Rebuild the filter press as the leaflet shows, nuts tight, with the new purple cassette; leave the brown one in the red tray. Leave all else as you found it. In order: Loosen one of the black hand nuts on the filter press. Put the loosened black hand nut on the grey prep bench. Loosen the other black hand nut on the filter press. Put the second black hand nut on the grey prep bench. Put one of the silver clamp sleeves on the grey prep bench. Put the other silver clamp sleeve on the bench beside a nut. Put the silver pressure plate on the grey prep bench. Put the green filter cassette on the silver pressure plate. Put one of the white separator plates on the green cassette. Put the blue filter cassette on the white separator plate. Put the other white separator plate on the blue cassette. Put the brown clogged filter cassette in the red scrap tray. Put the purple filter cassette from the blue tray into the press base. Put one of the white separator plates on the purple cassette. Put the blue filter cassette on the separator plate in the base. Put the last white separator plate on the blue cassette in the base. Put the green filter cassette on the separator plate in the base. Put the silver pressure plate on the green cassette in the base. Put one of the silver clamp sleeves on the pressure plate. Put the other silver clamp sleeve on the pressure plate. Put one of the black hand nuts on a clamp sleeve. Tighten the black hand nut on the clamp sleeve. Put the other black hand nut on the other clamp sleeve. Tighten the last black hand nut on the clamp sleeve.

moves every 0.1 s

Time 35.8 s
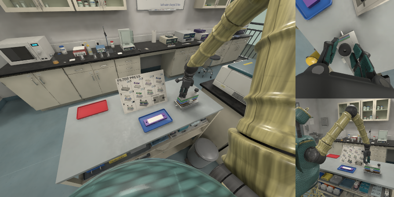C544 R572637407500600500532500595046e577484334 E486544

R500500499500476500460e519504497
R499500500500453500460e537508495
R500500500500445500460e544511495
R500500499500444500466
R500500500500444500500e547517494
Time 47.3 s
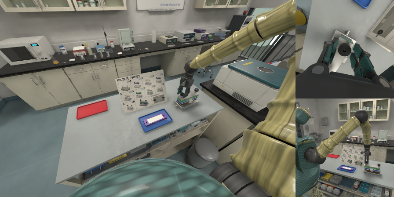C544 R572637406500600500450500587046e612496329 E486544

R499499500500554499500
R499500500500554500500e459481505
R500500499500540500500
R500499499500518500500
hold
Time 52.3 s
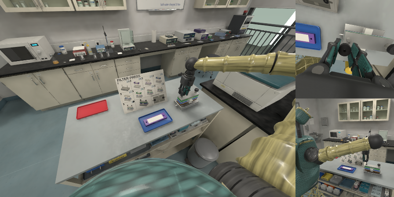C544 R570631400500600500598500519033e653540321 E486544

R489513468500548500500e487459493
R490521469500547500500e472442498
R492523471500546500500e470451502
R493524473500545500500e480473504
R494527476500544500500e486488508
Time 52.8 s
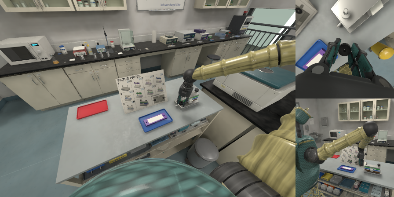C544 R566643385501600501579500438033e643519321 E486544

R495529478500544500500e485491511
R494529481500544500500e483492513
R494530482500544500500e482495516
R495532485500543500500e481498519
R497536490500542501500e479502523
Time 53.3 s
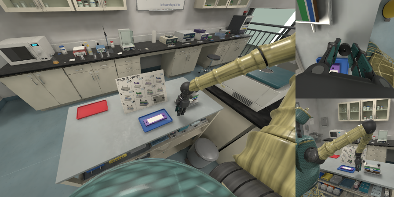C544 R563660376501600500510500400033e633515329 E486544

R499535494500535501500e482506523
R499525497501519500500e489508517
R499514499501506500500
hold
hold
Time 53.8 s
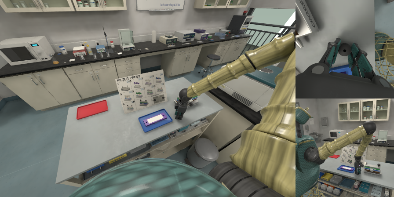C544 R563670375500600500485500401033e628519337 E486544

R500501500500500500523
hold
hold
hold
R499495499500501500500
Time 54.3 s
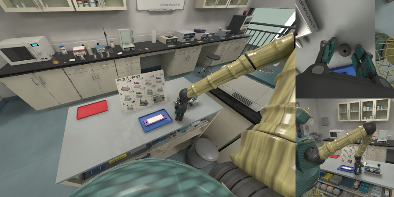C544 R563670375500600500484500401056e628519337 E486544

R499484499500503500500
R500473500500512500500
R501464502500531499500e502477479
R503460504500547499500e499472477
R505460507500554500500e495470476
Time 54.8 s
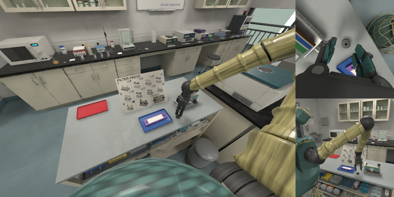C544 R564654376500600501437501422056e629509328 E486544

R509461510500554500500e492469477
R513464514500554500500e490471479
R515467518500554500500e487473483
R518471521499554499500e484476487
R521475524499553499500e481478491
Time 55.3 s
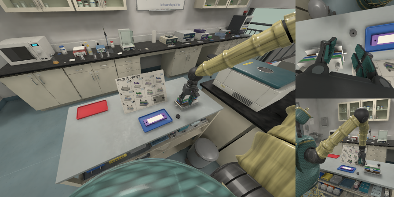C544 R573636385500600500401500512056e623494317 E486544

R524479526500553500500e479480495
R525483527500553500500e477483500
R526487528500553499500e475486505
R526490529500554499500e473489510
R527493530500554499500e472492513
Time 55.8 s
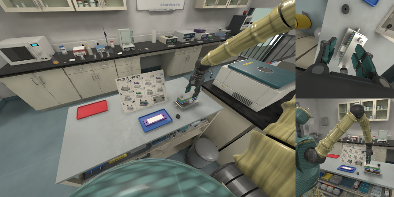C544 R587628400500600500457500590056e611486318 E486544

R527495530501553499500e471496516
R527498530501553499500e471499519
R527499530501553499500e472502522
R528501530500553499500
R527503529500551500500
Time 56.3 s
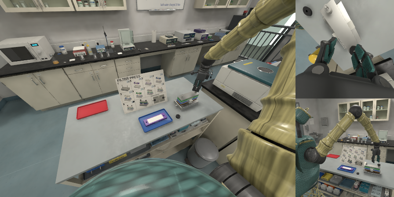C544 R602628416500600499553500585056e597486329 E486544

R522504525501544500500e478510523
R516503518501532499500e484508516
R508501508501516499500
hold
hold
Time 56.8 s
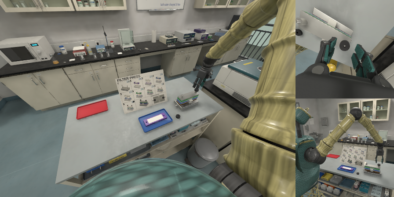C544 R608629423500600500581500558056e590490336 E486544

hold
R500509499500516500494
R501517498500529500500
R500521499500522499500e487509514
R499518500e498509510
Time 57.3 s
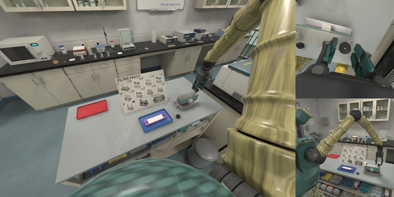C544 R608636422501600500594499533050e585492340 E486544

R500511499e501506506
R500503499e501502502
Re501501500
hold
R500499500500500500460
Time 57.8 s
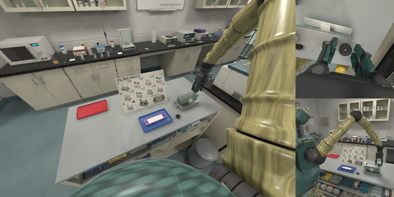C544 R608637422501600500594499534050e585493342 E486544

R500500500500500500460
R500500500500500500460
R499500499500500500467
R499500499500496500500
R499500499500477500500
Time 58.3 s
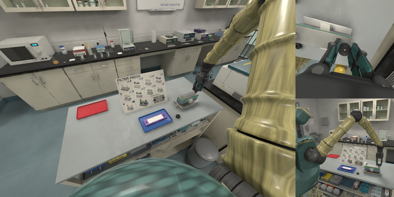C544 R608638422501600500592499539032e586494342 E486544

R499500499500456500500
R499500499500445501500e540505487
R499500499499443501500e545508486
R499500499499443501500
R499500499499443501500e544514486
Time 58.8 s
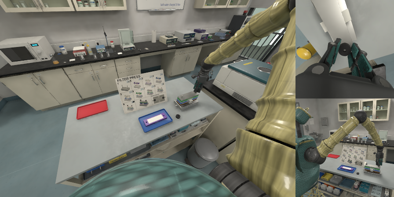C544 R608638422501600501517499599032e603496336 E486544

R499500500499443501500
R499500500499444501500e543520487
R499500500499444501500
R499500500499444501500e540523488
R499500500498443501500
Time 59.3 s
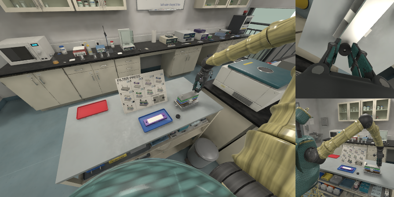C544 R608638422501600501424500565032e624505329 E486544

R499499500498443500500e534526491
R499499500499444500500
R499499500499444500500e527525492
R499499500499443500500
R499500500500444500500e523524493
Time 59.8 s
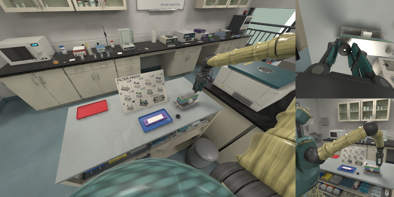C544 R608637422501600500406501466032e639518324 E486544

R499499500500444500500
R499499500500444500500e518523495
R499499500500445500500
R499499500499446501500e514520496
R499499500499447501500
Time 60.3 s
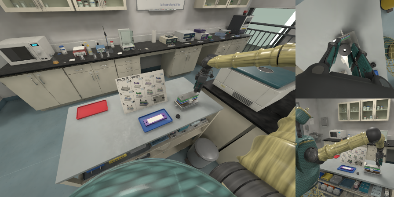C544 R608637422501600501480501402032e649529321 E486544

R499499500499447500500e511518497
R499499500499447500500
R499499500499447500500
R499499500499446500500e507514499
R499499500499447500500
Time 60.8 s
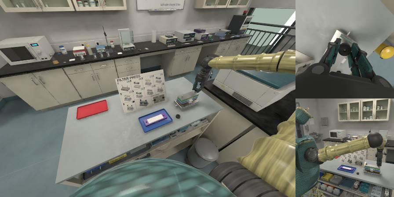C544 R608637422500600501571501430032e654537319 E486544

R499499500499461500500
R499499500499482500500
hold
hold
R499500500499522500514e488481506
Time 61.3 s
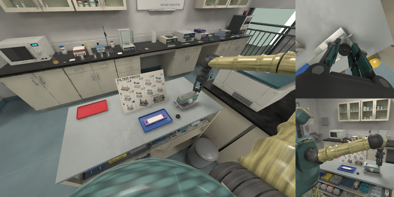C544 R608637422500600501585501448032e655539318 E486544

R499500500499544500500
R499500500499553499500
R499499499500554500500e488482504
R499498499500554500500
R500499499500553500500e487483504
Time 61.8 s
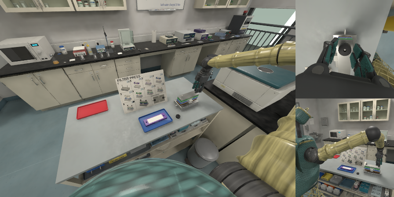C544 R608637422500600500504500400046e647527321 E486544

R499499500500554500500
R499499500500555500500e484481505
R499498499500556499500
R499499499500556499500e479478507
R499499500500556500500
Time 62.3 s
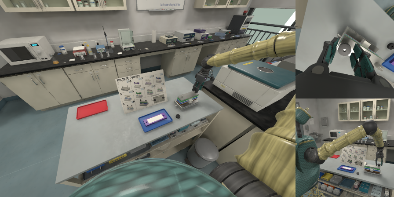C544 R608637422500600500416501445046e638516324 E486544

R499500500500556500500
R500499499500556500500e472477509
R499499499500556500500
R499499499500555500500e469480510
R499499500500555499500e467481510
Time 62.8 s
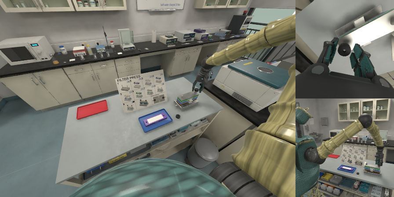C544 R608638422500600500410500545046e622505330 E486544

R500499500500556499500
R500499499500556500500
R499499499500556500500e462485512
R499499499500555499500
R499499500500555499500e461490513
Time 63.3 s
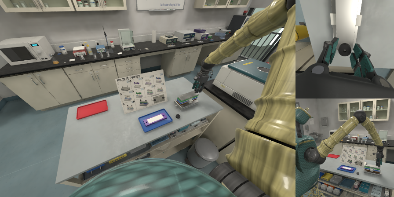C544 R608637422500600500493500600046e602496336 E486544

R499500500500556500500
R500499499500556500500
R500499499500555499500e459496513
R499499500500555499500
R499500500500555500500
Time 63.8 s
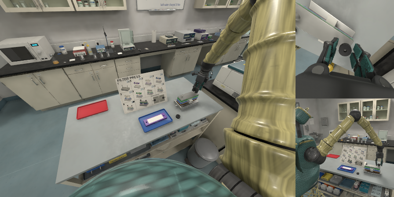C544 R608638422500600500583500556046e581494343 E486544

R500500500500556500500e460504512
R500500500500555499500
R500499499500539499500
R499499499500517500500
hold
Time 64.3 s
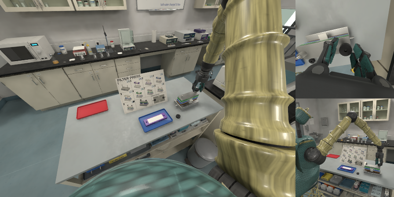C544 R608637422500600500600500492046e565495348 E486544

hold
hold
hold
R499499499500476499460e518495494
R500499499500453500460
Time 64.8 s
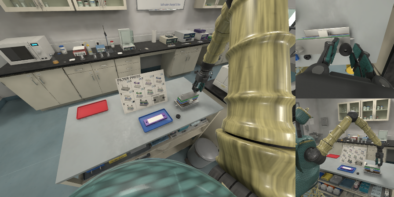C544 R609637422501600500599499516036e568495347 E486544

R501499500500445501460
R499500499500444500490
R498500499500444500490e543500486
R498500499500444501490
R499500499500444501500
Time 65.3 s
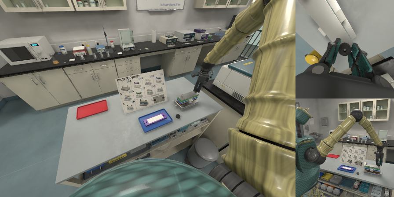C544 R608637422501600501537499593033e588493341 E486544

R498500499499444501500e545507486
R498500499499444501500
R499500499499444502500
R499500499498444501500
R498500499499444501500e543518488
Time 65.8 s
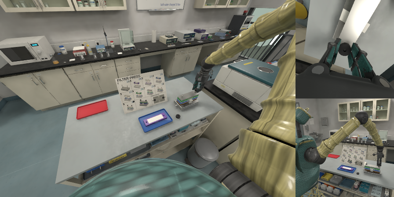C544 R608637422501600501438500578033e609498333 E486544

R498500499499444501500
R499500499499444500500e539522489
R499500499499445500500
R499500499499445500500e534524490
R499500499499444500500
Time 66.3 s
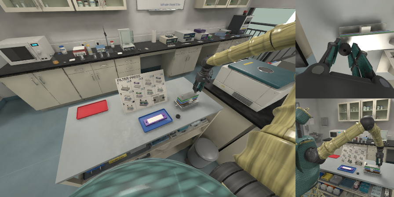C544 R608637422501600501401501486033e629509327 E486544

R499500499499444500500e529525492
R499500499499444500500
R499500500499444501500e525525493
R499500500499444501500
R499500499499445501500e520524494
